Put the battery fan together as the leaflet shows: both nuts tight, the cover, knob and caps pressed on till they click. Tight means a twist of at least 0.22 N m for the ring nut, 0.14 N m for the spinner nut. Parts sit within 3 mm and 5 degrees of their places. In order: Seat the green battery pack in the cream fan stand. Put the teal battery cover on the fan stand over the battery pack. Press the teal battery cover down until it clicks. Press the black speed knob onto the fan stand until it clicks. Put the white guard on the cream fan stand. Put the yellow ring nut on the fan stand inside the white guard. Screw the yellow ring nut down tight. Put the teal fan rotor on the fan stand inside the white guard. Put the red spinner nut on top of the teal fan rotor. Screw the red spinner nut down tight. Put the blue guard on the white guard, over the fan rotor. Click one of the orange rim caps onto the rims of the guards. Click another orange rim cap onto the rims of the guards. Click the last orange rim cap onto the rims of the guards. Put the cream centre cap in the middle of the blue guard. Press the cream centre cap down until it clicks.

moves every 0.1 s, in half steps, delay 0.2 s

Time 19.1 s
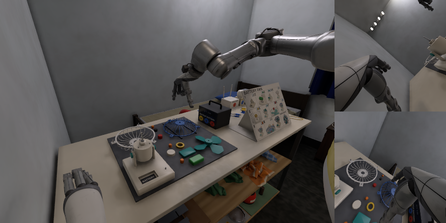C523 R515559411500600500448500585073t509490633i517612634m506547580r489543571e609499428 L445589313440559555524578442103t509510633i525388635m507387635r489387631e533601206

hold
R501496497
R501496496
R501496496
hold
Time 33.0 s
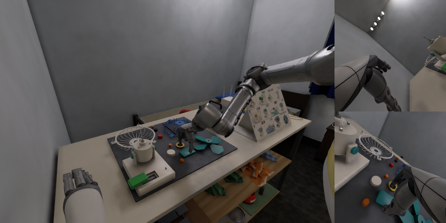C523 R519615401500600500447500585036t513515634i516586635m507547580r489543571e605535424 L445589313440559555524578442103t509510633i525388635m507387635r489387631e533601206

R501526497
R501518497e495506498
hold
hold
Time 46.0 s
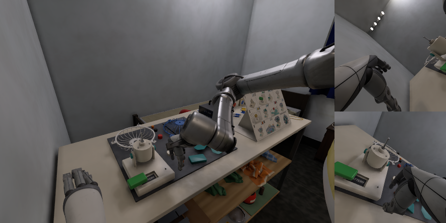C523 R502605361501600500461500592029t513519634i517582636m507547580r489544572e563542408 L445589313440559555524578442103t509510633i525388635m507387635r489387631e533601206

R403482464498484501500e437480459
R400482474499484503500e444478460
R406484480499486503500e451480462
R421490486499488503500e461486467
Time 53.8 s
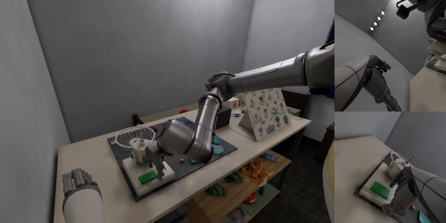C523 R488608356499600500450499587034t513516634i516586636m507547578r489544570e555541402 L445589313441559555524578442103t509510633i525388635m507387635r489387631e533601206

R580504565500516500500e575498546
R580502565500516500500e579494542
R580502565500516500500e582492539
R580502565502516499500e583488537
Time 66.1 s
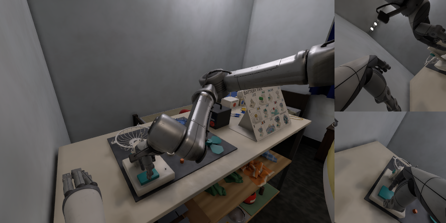C523 R480599347499600500446500584017t515528634i516575636m507547580r489543572e547536398 L445589312440559555524578442103t509510633i525388635m507387635r489387631e533601206

R561504578499490498500e579484568
R558506592500488500500e593478571
R549508597500488500500e595474564
R530508604500488500500e591472555
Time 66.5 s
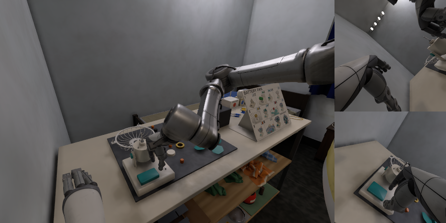C523 R490598357500600500442500581019t515526634i516576636m507547580r489543572e557533407 L445589313441559555524578442103t509510633i525388635m507387635r489387631e533601206

R513508608500486500500e584470545
R496508609500486500500e570466535
R485508609500486500500
R478506607500486500500
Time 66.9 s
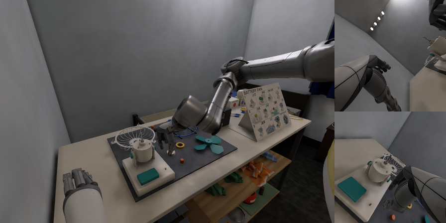C523 R496600379500600500434500575019t515526634i516576636m507547580r489543572e577527419 L445589313440559555524578442103t509510633i525388635m507387635r489387631e533601206

R477506608501488502500
R477506608501488502500e527484510
R478508607501486502500e513482506
R478508605501486502500e508486504
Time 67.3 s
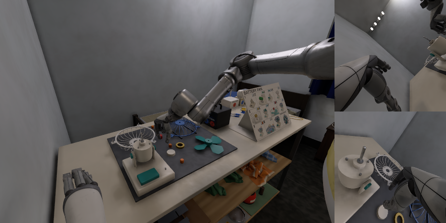C523 R491602406500600500426501567019t515526634i516576636m507547580r489543572e588521424 L445589313440559555524578442103t509510633i525388635m507387635r489387631e533601206

R477506608501488502500e503490501
R477506608501488502500e493494498
R476506606501486502500e482496496
R476508606501486502500e468496492
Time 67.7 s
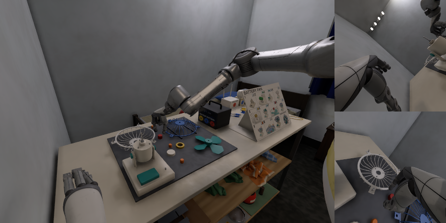C523 R487604426500600499420501561019t515526634i516576636m507547580r489543572e589518425 L445589313440559555524578442103t509510633i525388635m507387635r489387631e533601206

R476508602501488502500
R479508586501490502500
R485514565503492501500
R489524540
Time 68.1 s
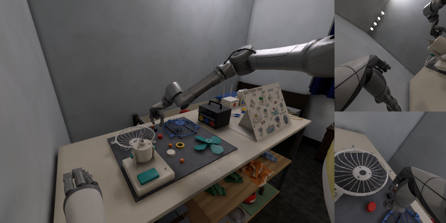C523 R482606449500600499415501552019t515526634i516576636m507547580r489543572e583516423 L445589313440559555524578442103t509510633i525388635m507387635r489387631e533601206

R493530517
R497522503500500500500
R499506498
hold
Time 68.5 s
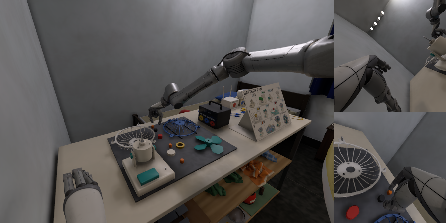C523 R480611459500600499413500549019t515526634i516576636m507547580r489543572e577519421 L445589313440559555524578442103t509510633i525388635m507387635r489387631e533601206

hold
hold
hold
R501498496
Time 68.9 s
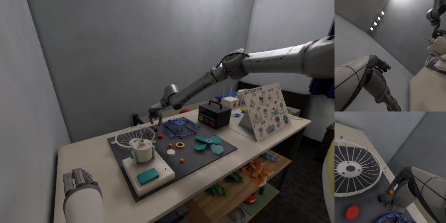C523 R479612460500600499413500548019t515526634i516576636m507547580r489543572e576520420 L445589313440559555524578442103t509510633i525388635m507387635r489387631e533601206

R500498494
hold
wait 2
R503516497
R503532497502498499500
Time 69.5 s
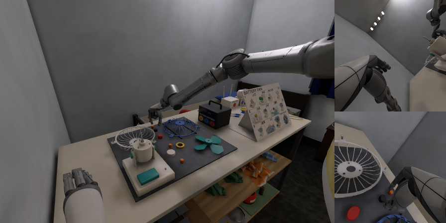C523 R479612459500600499413500549019t515526634i516576636m507547580r489543572e576520420 L445589313440559555524578442103t509510633i525388635m507387635r489387631e533601206

R501536496
R499528498
R501522497
R503518497e488514491
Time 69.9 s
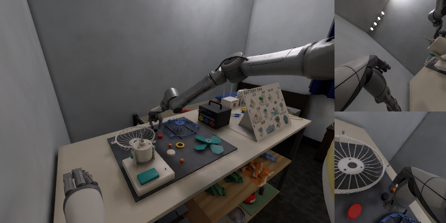C523 R479618459500600500412500548019t515526634i516576636m507547580r489543572e574526419 L445589313440559555524578442103t509510633i525388635m507387635r489387631e533601206

R503508497e490508495
Re492502496
hold
Rt501503500i500498500
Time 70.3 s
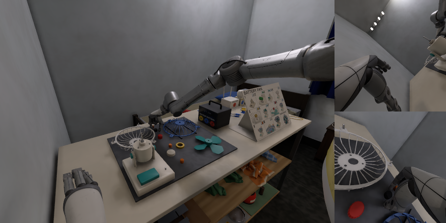C523 R479622459500600500412500548019t515526634i516576636m507547580r489543572e573527418 L445589313440559555524578442103t509510633i525388635m507387635r489387631e533601206

Rt501506500i500495500
Ri500495500
Rt501505500i500494500
Rt501504500i500494500
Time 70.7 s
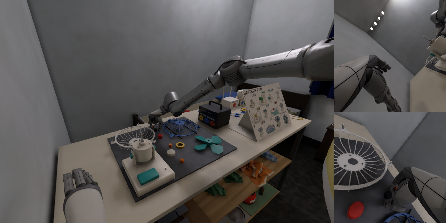C523 R479622459500600500412500548015t515529634i517574636m507547580r489543572e573527418 L445589313440559555524578442103t509510633i525388635m507387635r489387631e533601206

Rt500504500i500494500
Rt501508498i501491498m500500499r500500499
Rt502524491i504477491m500500497r500500497
Rt504537483i507465482m500500496
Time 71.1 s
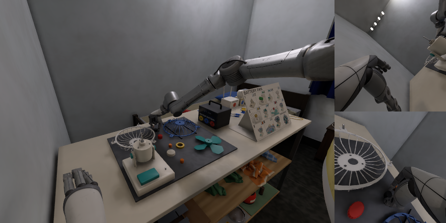C523 R479622459500600500412500548009t516532635i516569636m507547580r489543572e573527418 L445589313440559555524578442103t509510633i525388635m507387635r489387631e533601206

Rt505540480i508462479r500500497
R502494495t505541480i508461479m500500497r500500497
R504472492t505540480m500500497r500500497
R508452487t505540480m500500497r500500497
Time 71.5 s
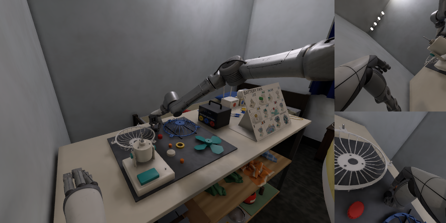C523 R479622459500600500412500548006t516534634i517567635m507548577r489543569e573527418 L445589313440559555524578442103t509510633i525388635m507387635r489387631e533601206

R517450471t505540480m500500497r500501497
R529464450t505540480m500500497r500501497
R541476428t505540480m500500497r500501497
R550486412t505540480m500500497e562496519
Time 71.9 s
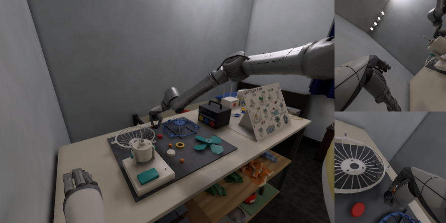C523 R481613455500600501412500548006t516535634i517567635m507548573r489544564e582521422 L445589313440559555524578442103t509510633i525388635m507387635r489387631e533601206

R553490403t505540480m500500497r500501498e562500514
R554492400t505540480m500501497e556504510
R553492399t505540480r500502499e547504507
R553494399t505540480e542506504
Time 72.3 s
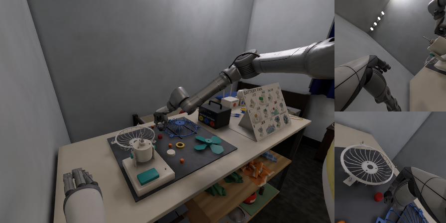C523 R490611439500600501412499548006t516535634i517567635m507548569r489545561e593521425 L445589313440559555524578442103t509510633i525388635m507387635r489387631e533601205

R551494397t505540480e530508502
R544492397t505540480e523512500
R532494393t505540481e501516497
R521494391t505540481e483520495
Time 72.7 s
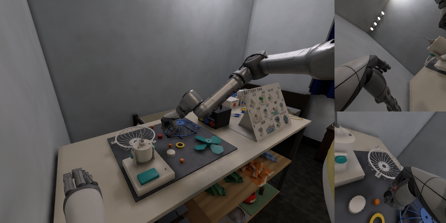C523 R501609418499600501412499548007t516535634i517567635m507549567r489547560e603522426 L445589313440559555524578442103t509510633i525388635m507387635r489387631e533601206

R503494389t505540480e461526491
R487494390t505540480e442530486
R473492393t505540480e426530482
R467492395t505540480e417530476
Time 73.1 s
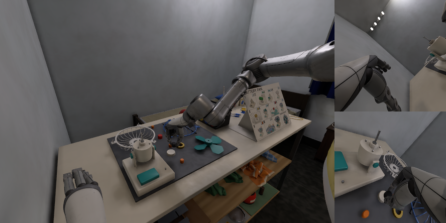C523 R505607393499600500412499548007t516535634i517567635m507549567r489547560e598529425 L445589313440559555524578442103t509510633i525388635m507387635r489387631e533601206

R467492406t504540480e420528473
R472496421t504540480e433526473
R482508449t504540480e454522478
R491516474t504540480
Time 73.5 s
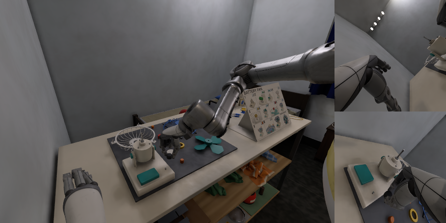C523 R499606374500600500412500548007t516535634i517567635m507549567r489547560e585533421 L445589313440559555524578442103t509510633i525388635m507387635r489387631e533601206

R499512490t504540481
R501504497t504540481
Rt504540480
Rt504540480
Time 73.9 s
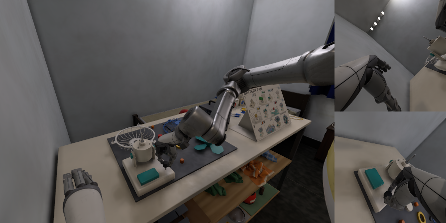C523 R496608367500600500412500548007t516535634i517567635m507549567r489547560e579537417 L445589313440559555524578442103t509510633i525388635m507387635r489387631e533601206

Rt504540480
Rt504540481
R503498501t504540481
Rt504540480
Rt504540480
Rt504540481
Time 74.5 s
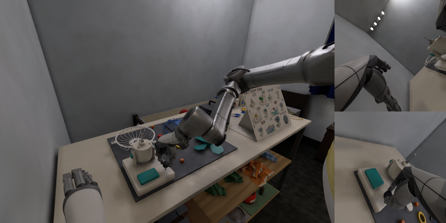C523 R496608367500600500412500548007t516535634i517567635m507549567r489547560e579537418 L445589313440559555524578442103t509510633i525388635m507387635r489387631e533601206

Rt504540481
Rt504540481
R502500499t504540480
R500504500500502500500t504540480
R500508500t504540481
R502510499t504540481
R502510499t504540481
R502512499t504540481
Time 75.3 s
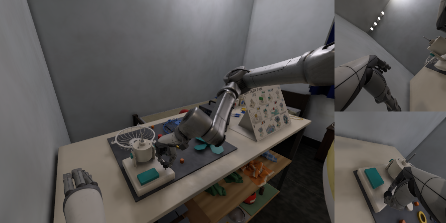C523 R496609367500600500413500549007t516535634i517567635m507549567r489547560e579538417 L445589313440559555524578442103t509510633i525388635m507387635r489387631e533601206

R502510499t504540481
Rt504540481
Rt504540481
Rt504540481
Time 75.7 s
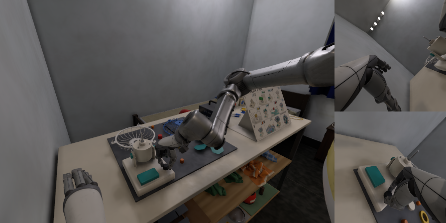C523 R496612367500600500413500549007t516535634i517567635m507549567r489547560e579540417 L445589313440559555524578442103t509510633i525388635m507387635r489387631e533601206

Rt504540481
R502504499t504540481
R502516499t504540480
R501526497t504540480
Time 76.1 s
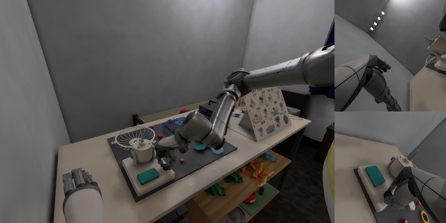C523 R496613367500600500413500549007t516535634i517567635m507549567r489547560e579540417 L445589313440559555524578442103t509510633i525388635m507387635r489387631e533601206

R504528499t504540481
R504532499t505540480
Rt505540480
Rt505540480
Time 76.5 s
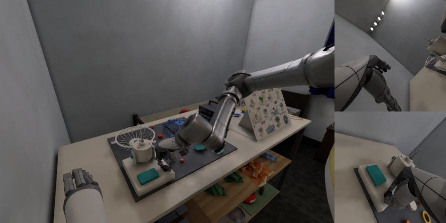C523 R496614367499600500413499548007t516535634i517567635m507549567r489547560e580542416 L445589312440559555524578442103t509510633i525388635m507387635r489387631e533601206

Rt505540480
Rt505540481
R504524499t502522493i504479493e499508496
R504514499t500501500i500500501e498498501
R504502499t500499500i500501500
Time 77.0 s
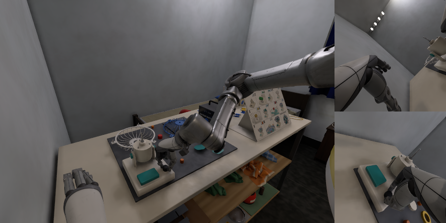C523 R496614367499600500413499549007t516534634i517566635m507549567r489547560e580542416 L445589313440559555524578442103t509510633i525388635m507387635r489387631e533601206

R504494499
R506492498t500500499i499501499
Ri500501500
R504494499t500496500i500504500m500500501
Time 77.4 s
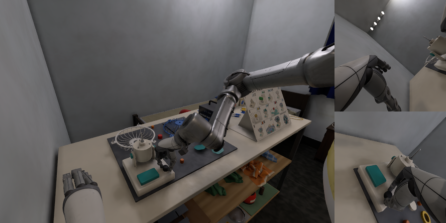C523 R496614367500600500413500549011t515532634i517568635m507549567r489547560e579541416 L445589313440559555524578442103t509510633i525388635m507387635r489387631e533601206

Rt499494500i500507500m500500502r500498505
R501484502i500507500m500498508r500497507
R502458506i500502500m500498509r500497507
R507446521m499499508r500499506e511454519
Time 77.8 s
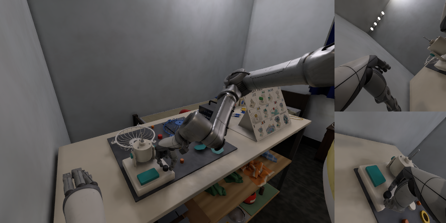C523 R496613367500600500413500548016t515528634i516573635m507549568r489546562e579540417 L445589313440559555524578442103t509510633i525388635m507387635r489387631e533601206

R512452540t500500501m499500505
R516468562
R516484588r500500501
R504494602e554464521
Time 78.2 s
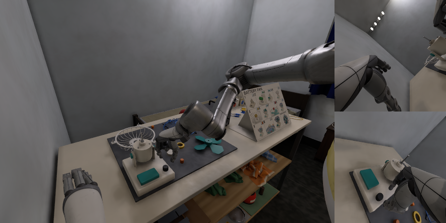C523 R498603373500600500413500548019t514526634i517576635m506547579r489543570e585531421 L445589313440559555524578442103t509510633i525388635m507387635r489387631e533601206

R482498604500498500500e530468513
R456498598e502472506
R439498591e478480499
R433498581e466486495
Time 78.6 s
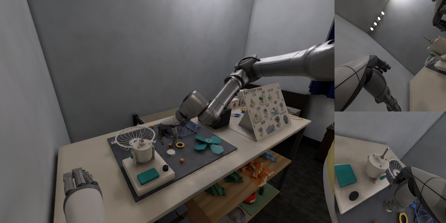C523 R496602395501600500412501548019t515526634i517576635m506547579r489543571e592524425 L445589313440559555524578442103t509510633i525388635m507387635r489387631e533601206

R437496573e463494492
R450502558e465498491
R471512533
R488514513
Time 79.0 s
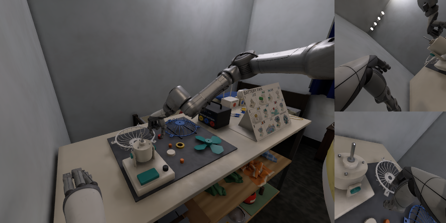C523 R482602412501600499412501548019t515526634i517576635m506547579r489543571e585521423 L445589313440559555524578442103t509510633i525388635m507387635r489387631e533601206

R496508501
hold
hold
hold
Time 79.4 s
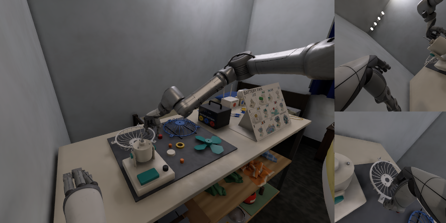C523 R479604415500600500412501548019t515526634i517576635m506547579r489543571e584523423 L445589313440559555524578442103t509510633i525388635m507387635r489387631e533601206

hold
hold
R501498497
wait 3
Rt499496500i500505501m500500505
Rt497485502i502516503m499503522
Rt496473501i505527501m499525545
